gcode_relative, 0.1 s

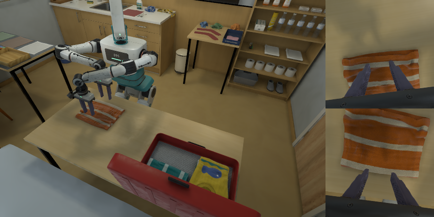R 352 2 101, 5 1 -100, 0 -100 -1, 62. L 539 1 100, 3 0 -100, 0 -100 0, 52. Base. Camera 1143 788 968, -68 -27 -69, -40 92 3

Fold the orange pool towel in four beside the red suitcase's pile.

T1 G91 G1 X1.6 Y0.0 Z-4.3 A0.0 B0.0 C0.0 S92.3
T2 G91 G1 X-0.4 Y-0.2 Z-3.9
